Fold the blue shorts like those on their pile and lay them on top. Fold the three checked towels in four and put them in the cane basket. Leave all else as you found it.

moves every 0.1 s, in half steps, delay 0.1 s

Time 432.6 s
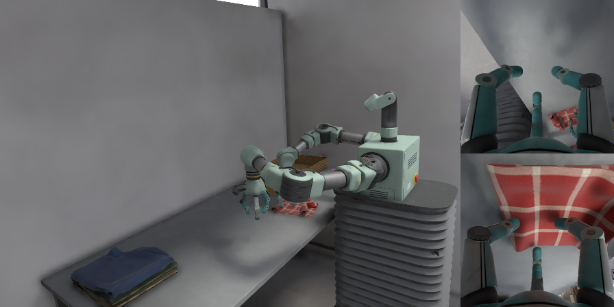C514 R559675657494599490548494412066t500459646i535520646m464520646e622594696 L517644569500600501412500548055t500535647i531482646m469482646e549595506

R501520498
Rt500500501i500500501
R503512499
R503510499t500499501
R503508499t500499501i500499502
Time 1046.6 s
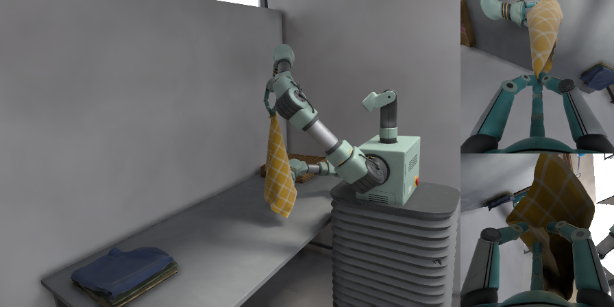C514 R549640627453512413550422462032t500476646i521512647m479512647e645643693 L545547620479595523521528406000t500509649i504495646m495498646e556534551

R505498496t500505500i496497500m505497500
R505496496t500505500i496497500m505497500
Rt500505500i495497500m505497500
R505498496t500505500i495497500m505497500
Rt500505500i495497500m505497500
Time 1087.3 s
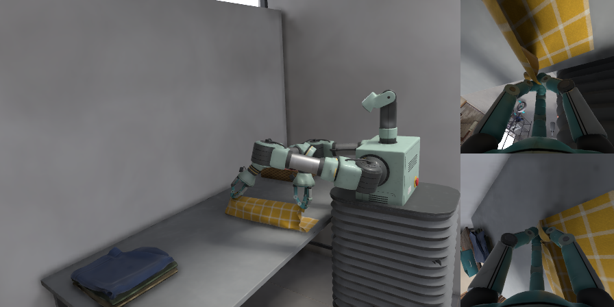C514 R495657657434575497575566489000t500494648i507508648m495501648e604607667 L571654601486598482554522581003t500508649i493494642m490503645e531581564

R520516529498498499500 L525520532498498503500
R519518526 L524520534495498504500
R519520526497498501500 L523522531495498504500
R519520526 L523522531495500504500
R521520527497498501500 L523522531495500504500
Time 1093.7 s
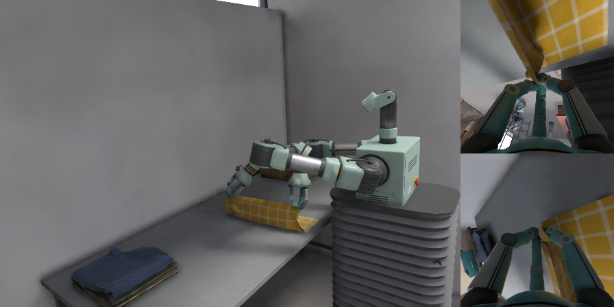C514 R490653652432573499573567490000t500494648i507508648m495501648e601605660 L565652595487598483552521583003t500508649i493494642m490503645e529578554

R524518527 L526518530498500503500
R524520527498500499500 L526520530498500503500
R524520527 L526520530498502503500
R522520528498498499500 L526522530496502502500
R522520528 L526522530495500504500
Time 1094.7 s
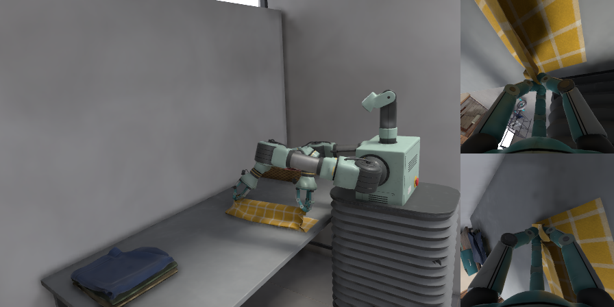C514 R497663663433574495574567489000t500494648i507508648m495501648e607611671 L574661607482596477551529581003t500508649i493494642m490503645e535584576

R522524525 L522528528495500504500
R520524524497498501500 L522528525494500506500
R518524523 L520528524493500507500
R518524521496498502500 L521528523491500506500
R519526519 L519530522491500506500
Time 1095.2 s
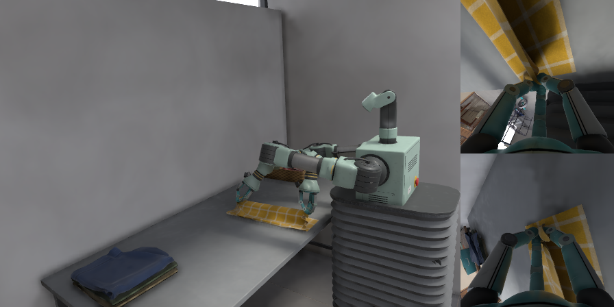C514 R501668668433574493574566489000t500494648i507508648m495501648e611615675 L578667612478594473550535579003t500508649i493494642m490503645e540588587

R517522518496498502500 L517528518491500506500
R515518514 L514524516
R511514509 L510518511495500504500
R507510507499500502500 L507512507
R505504503 L505506503
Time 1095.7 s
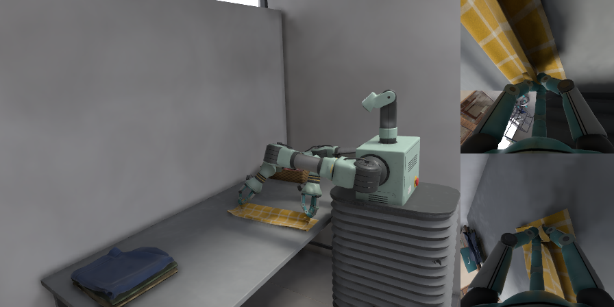C514 R503672671432573491574567489000t500494648i507508648m495501648e613619677 L580672616475592468549540578003t500508649i493494642m490503645e545591593

L504502500499500502500
hold
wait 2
Rt500535472i459473456m539479456 Lt500463471i474523466m541516462
Rt500523482i470479471m529485472 Lt500475481i484517479m531511475
Rt500498495i495494491m503500492 Lt500500493i508503497m507497494
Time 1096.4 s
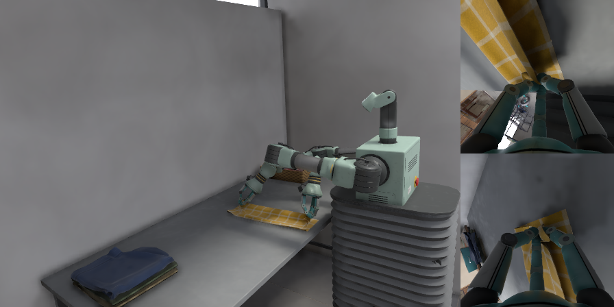C514 R503673672432573491573567489000t500494648i507508648m495501648e613619678 L580673616475591468548541578003t500508649i493494642m490503645e545592594

Rt500483499i515505498m482512499 Lt500518498i528492504m487485501
Rt500478500i519508499m479515500 Lt500521499i530490505m484482502
Rt500479501i520509501m478515502 Lt500520501i525491505m483483503
Rt500491500i509505501m490506501 Lt500507501i512496502m492493502
Ri502501501m498501501 Lm498498501
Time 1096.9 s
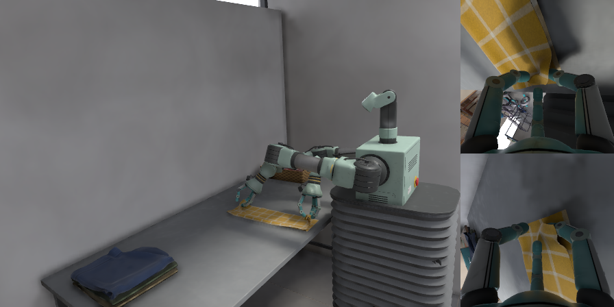C514 R503673672432573491573567489043t500470646i525514646m475515646e613619678 L581673616475591468548541578042t500531646i523486646m475485646e545592594

Rt500501501 Lt500498500m501501500
hold
L501496498t500499500
hold
R504496498
L501496498
R504494498
L501496498
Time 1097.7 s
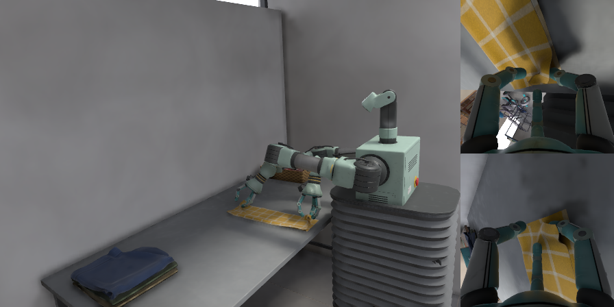C514 R503673672432573491573567489043t500471647i525515647m475515647e613619678 L580672616475591468548541578042t500529647i525485647m475485646e545591594

R504494498 L503496499
R506494501 L504494500
R510492504 L510492504
R512490507 L511492505
R512490507 L513492506
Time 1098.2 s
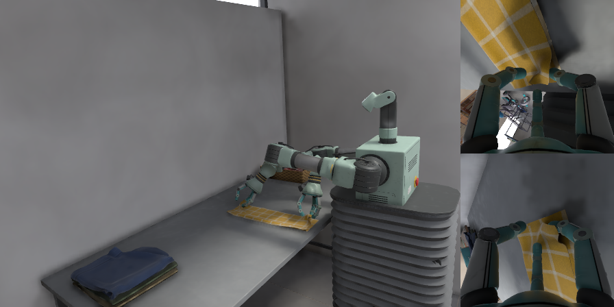C514 R504672672432573491573567489043t500471647i525515647m475515647e614618679 L581672616475591468548541578042t500529647i525485647m475485646e546591595

R513490510 L513492506
R511490509 L513492506
R511490509 L513492506
R512488507 L514490504
R517482511 L516482505
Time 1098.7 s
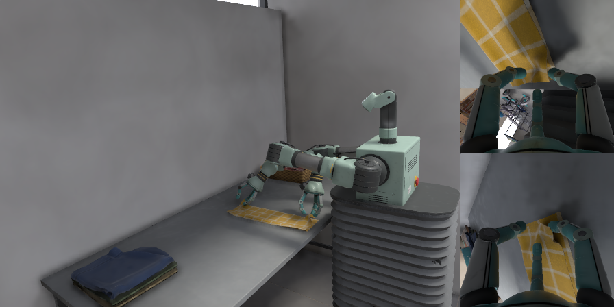C514 R505671675432573491573567489043t500471647i525515647m475515647e616618681 L584670618475591468548541578042t500529647i525485647m475485646e548590597

R523472512 L519474507
R526466514 L521468508
R528464513 L522464509
R528464515 L522464509e513486510
R528462513 L522464509
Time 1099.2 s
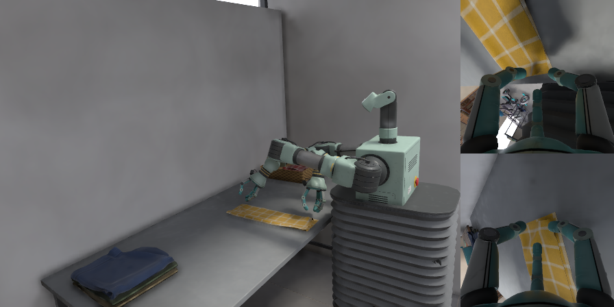C514 R510665678432573491573567489043t500471647i525515647m475515647e620614686 L587665620475591468548541578042t500529647i525485647m475485646e550587599

R526462514 L522464509
R526464511 L521466508
R518474509 L515474507
hold
R506494499
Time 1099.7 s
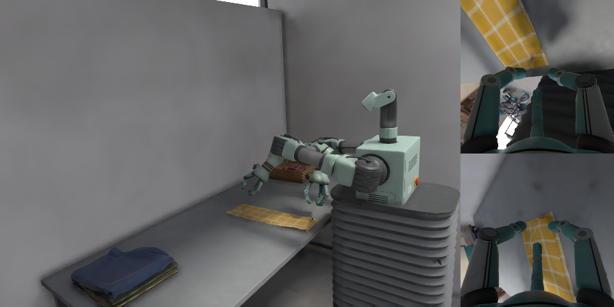C514 R514659681432573491573567488043t500471647i525515647m475515647e624610690 L591659622475591468548541578042t500529647i525485647m475485646e553584601

hold
hold
L502498497
hold
hold
R500496496
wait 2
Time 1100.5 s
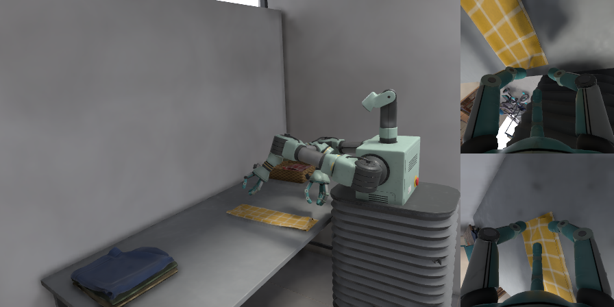C514 R514659681432573491573567488043t500471647i525515647m475515647e624610691 L591659622475591468548541578042t500529647i525485647m475485646e553584601

L498498496501502498500t500508500i507496500m493496500
L493498496502504497500t500517500i515492500m486492500
L487498494503508495500m487492500
L484498492504510493500
L479498489505514492500
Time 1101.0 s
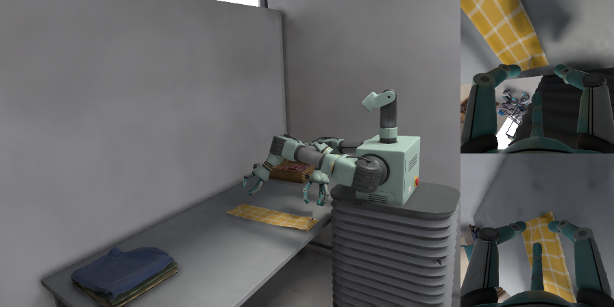C514 R514659681432573491573567488043t500471647i525515647m475515647e624610690 L590659621476592469551539577072t500544647i538478647m463478647e551584599

L474498489506516490500
L471498486507518488500
L470498488507518488500
L470498488508520486500
L470500488508520486500
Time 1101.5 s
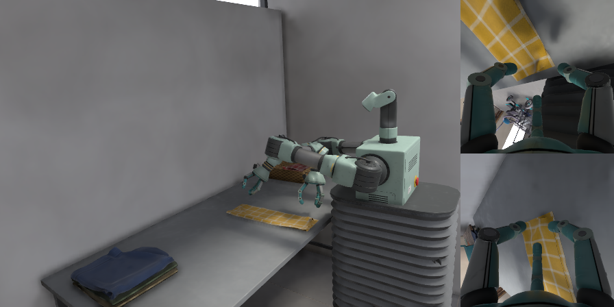C514 R514659680432573491573567489043t500471647i525515647m475515647e624610690 L584660620479595476562532572075t500546647i540477647m461477646e544583591

L470500488508520486500
L470500488508520486500
L471500489508520486500
L470502491508520486500
L470502491508520486500
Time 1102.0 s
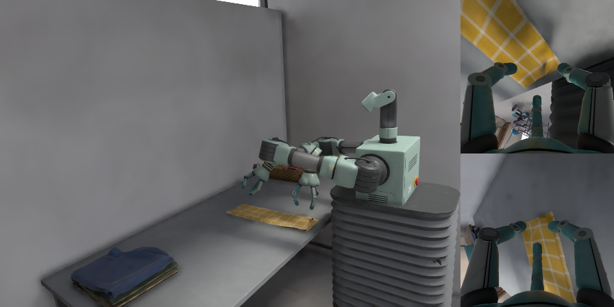C514 R514659680432573491573567489043t500471647i525515647m475515647e624610690 L578660618486598484574521564075t500546647i540477647m461477646e537584580

L470504491507520488500
L473504490507520488500
L474508493509520489500
L474516493509522489500
L474524493510522492500
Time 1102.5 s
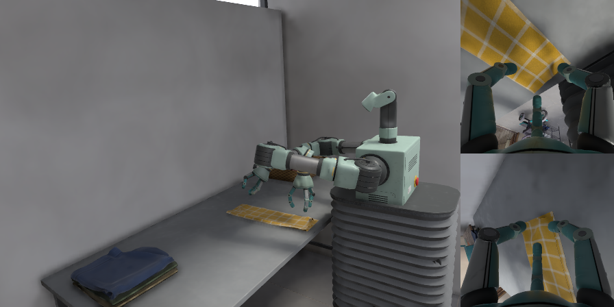C514 R514659680432573491573567489043t500471647i525515647m475515647e624610690 L573662617493599491584511553075t500546647i540477647m461477646e532586570

L474532493508522491500
L475538494507520493500
L480538494507518493500
L483534497508516495500
L488526497506512494500
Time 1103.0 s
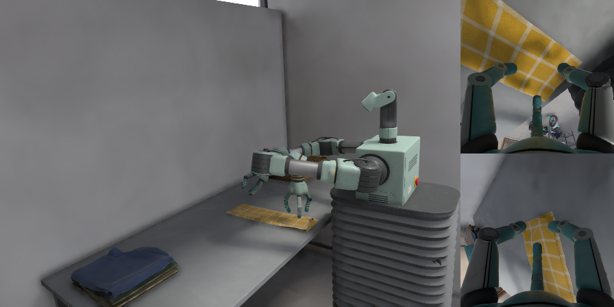C514 R514659680432573491573567489043t500471647i525515647m475515647e624610690 L568669616498600497591503541075t500546647i540477647m461477646e528592563

L489518498505508496500
L496510500
hold
L501500498
hold
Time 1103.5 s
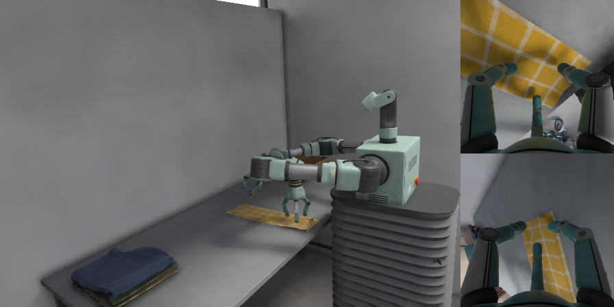C514 R514659680432573491573567489043t500471647i525515647m475515647e624610690 L566672616500600500593500537075t500546647i540477647m461477646e527594560

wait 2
L503502499
L503508499
L503516499
L503518499
L503520499
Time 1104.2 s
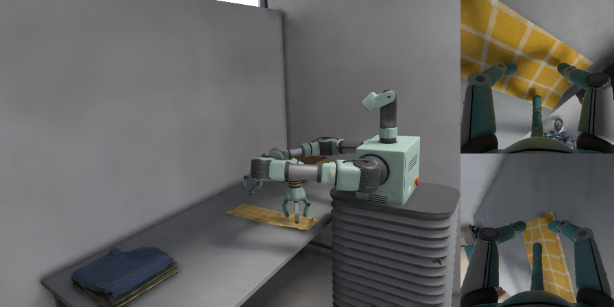C514 R514659680432573491573567489043t500471647i525515647m475515647e624610690 L566674616500600500593500537075t500546647i540477647m461477646e527596561

L503520499
L501518498
L501514498
L501508498
hold
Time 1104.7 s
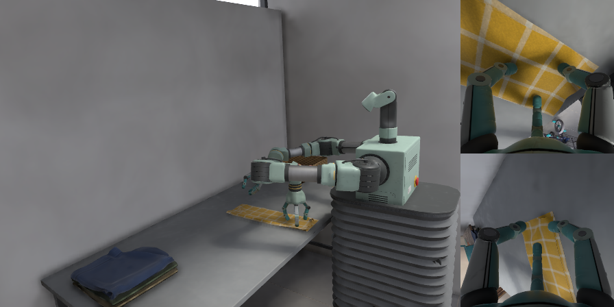C514 R514659680432573491573567489043t500471647i525515647m475515647e624610690 L566677616500600500593500537076t500546647i539478646m460477646e527598561

L501504498
Li501499501
hold
L501502498m499500501
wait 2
L504504498i501498500
L506502494
L514502490m500499501
L520502484
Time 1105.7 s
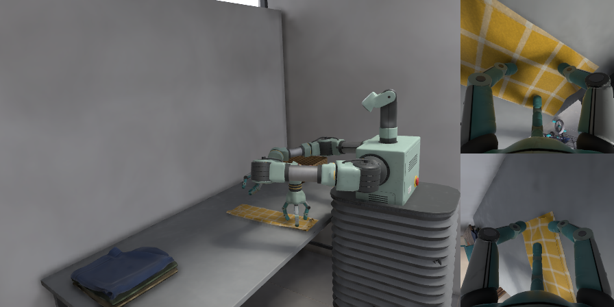C514 R514659680432573491573567489043t500471647i525515647m475515647e624610690 L566677616500600500593500537076t500546647i540477646m461477646e527598561

L524502480
L525502478m498501501
L527502476m497501501
L528502478
L528502478i500501501m496501501
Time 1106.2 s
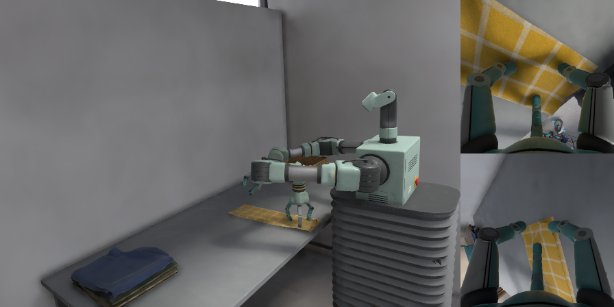C514 R514659680432573491573567489043t500471647i525515647m475515647e624610690 L570677612500600500593500537076t500546647i541476647m462476647e527598561

L528502478
L528502478m496501501
L528502478i499501500m496501500
L528502478i498501500
L528502478
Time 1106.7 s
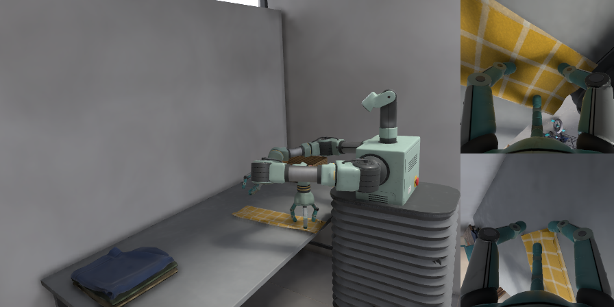C514 R514659680432573491573567489043t500471647i525515647m475515647e624610690 L575677609500600500593500537077t500546647i541476647m460477647e527599562

L525502478i498501500m497500500
L522502481m497500500
L516502486
Li499501499
Lm498500500
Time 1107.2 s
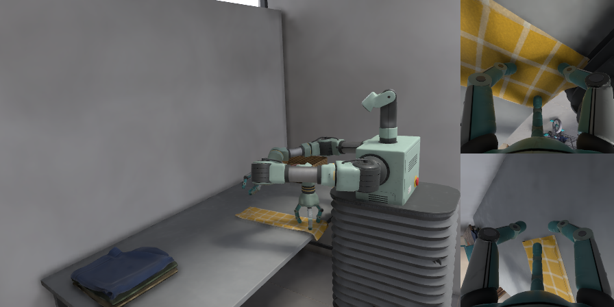C514 R514659680432573491573567489043t500471647i525515647m475515647e624610690 L579677605500600500593500537077t500546647i540477647m459477647e527599562

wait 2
Lm499500501
hold
L501498498i500500501
L503496499
L503494499i500500501
L504490498m499499500
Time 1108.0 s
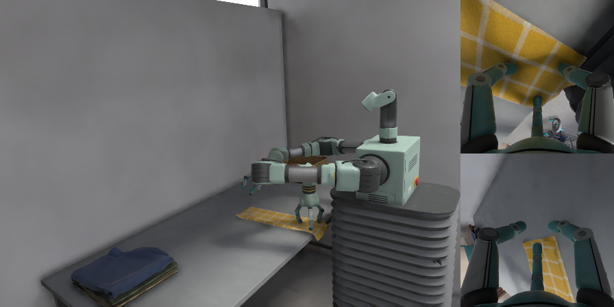C514 R514659680432573491573567489043t500471647i525515647m475515647e624610690 L579677605500600500593500537076t500546647i539477647m459477647e528599562

L501484498i501500500
L501476498m501500500
L501472498
L501468498500498500500
L500466500
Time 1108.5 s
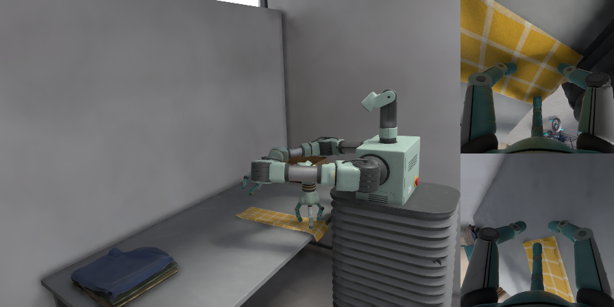C514 R514659680432573491573567489043t500471647i525515647m475515647e624610690 L579674605500600500593500537077t500546647i540477647m459477647e527597561

L498466499500492500500
L497464498500486500500
L492462497500478500500
L489460495500470500500
L485460493500466500500
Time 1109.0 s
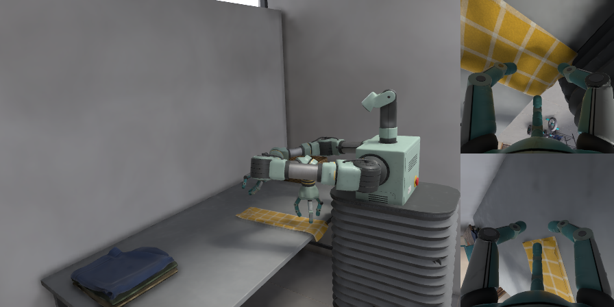C514 R514659680432573491573567489043t500471647i525515647m475515647e624610690 L578667605500600500590500544077t500546647i540477647m459477647e527592559

L482460491500464500500
L478462491500466500500
L472462487500464500500
L471464486500464500500
L470466484500464500500
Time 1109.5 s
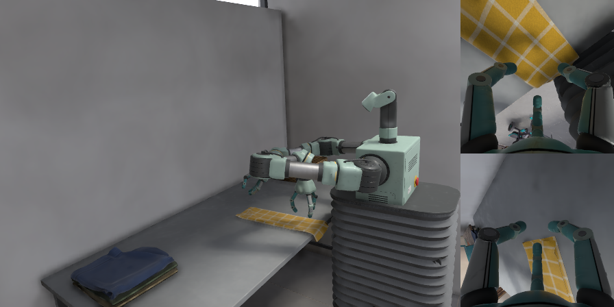C514 R514659680432573491573567489043t500471647i525515647m475515647e624610690 L574659603500600500576499565077t500546647i540477647m459477647e526589552

L470468484500464500500
L467470484500466500500
L467472484500464500500
L467474484499464502500
L469478485499462502500
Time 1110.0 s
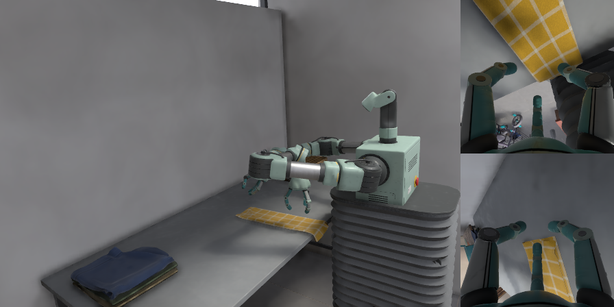C514 R514659680432573491573567489043t500471647i525515647m475515647e624610690 L567653600501600501557499582077t500546647i540477647m459477647e525587543

L472480485499460502500
L472482485500458500500
L472482485500456500500
L469482485500456500500
L469482485500456500500
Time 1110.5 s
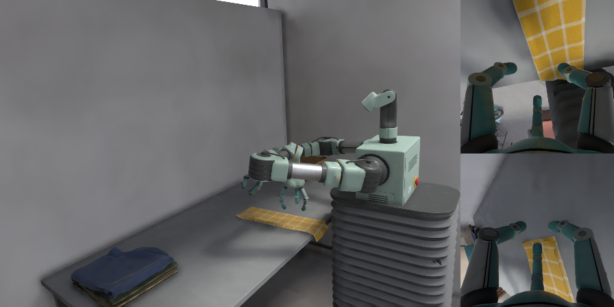C514 R514659680432573491573567489043t500471647i525515647m475515647e624610690 L560650597500600500532499595077t500546647i540477647m459477647e525586536

L469482485500456500500
L468484483500454500500
L468484483500454500500
L468484483500454500500
L468484483499456502500
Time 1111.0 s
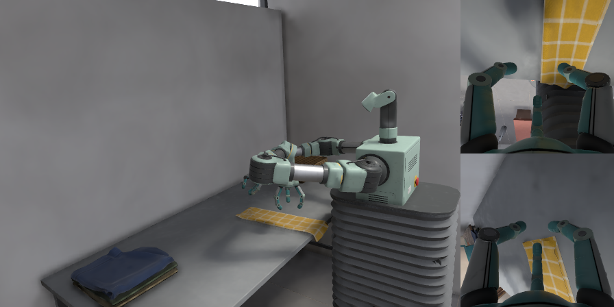C514 R514659680432573491573567489043t500471647i525515647m475515647e624610690 L553647594501600501501499600077t500546647i540477647m459477647e525586529

L467484482499456502500
L466486483499456502500
L467486482500454500500
L464488482500454500500
L465488480500454500500
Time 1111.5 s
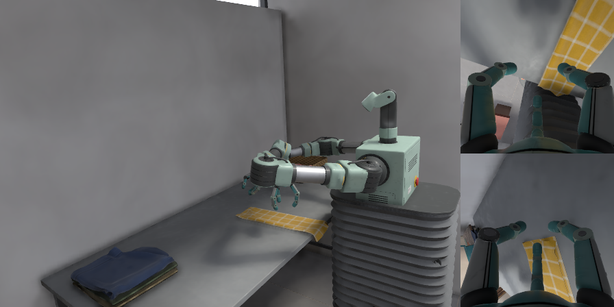C514 R514659680432573491573567489043t500471647i525515647m475515647e624610690 L546645590500600500470500595077t500546647i540477647m459477647e526587522

L465488480500456500500
L465488480500456500500
L462490481500456500500
L463490479500454500500
L465492480499456502500
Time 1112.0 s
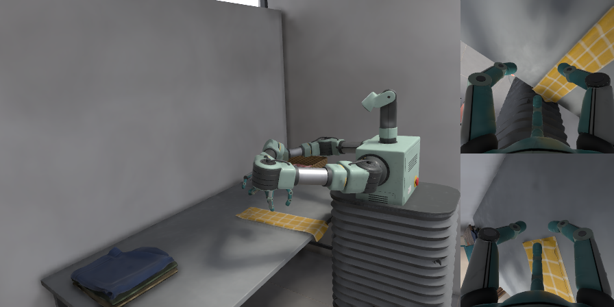C514 R514659680432573491573567489043t500471647i525515647m475515647e624610690 L538643586501600501442500581077t500546647i540477647m459477647e527588516

L467492482499458502500
L470494484499464502500
L472494485500466500500
L475494487500470500500
L478496486500474500500
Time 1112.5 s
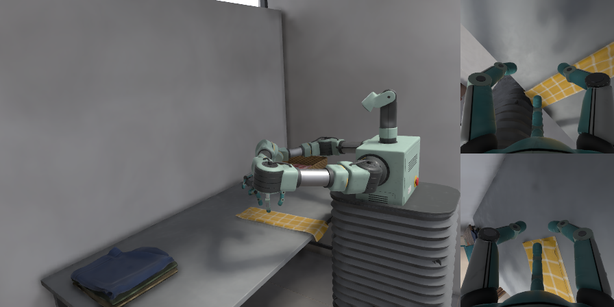C514 R514659680432573491573567489043t500471647i525515647m475515647e624610690 L531642583500600501422500562077t500546647i540477647m459477647e528588512

L481496488500478500500
L485498490500480500500
L488498493500484500500
L492496495499488502500
L495496497499492502500
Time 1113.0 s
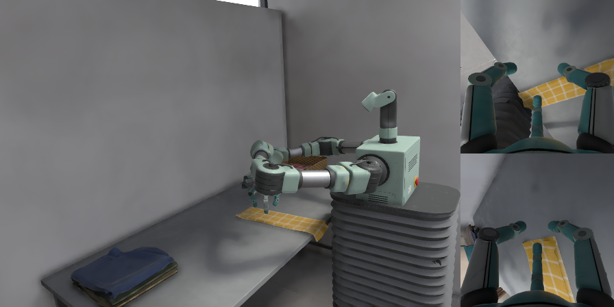C514 R514659680432573491573567489043t500471647i525515647m475515647e624610690 L527642581500600501413500550077t500546647i540477647m459477647e528589510

hold
hold
L503498499500500500500
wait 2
B499502500
B495508500
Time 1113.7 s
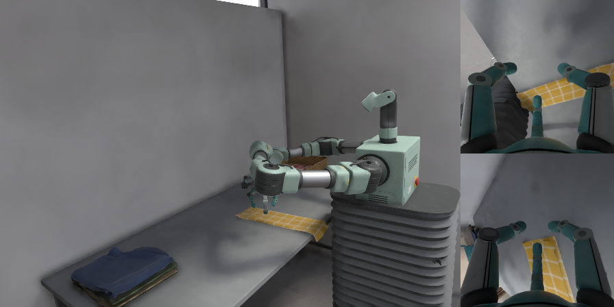C514 R514659680432573491573567489043t500471647i525515647m475515647e624610690 L527642580500600500412500548077t500546647i540477647m459477647e528589510

B489517500
B482527500
B477536501
B472544501
B467551501
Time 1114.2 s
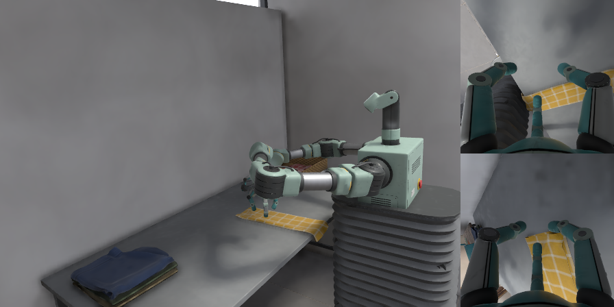C514 R512659667432573491573567489043t500471647i525515647m475515647e623610674 L526642567500600500412500548077t500546647i540477647m459477647e527589493

B464556501
B462560501
B461561501
B460562501
B461561501
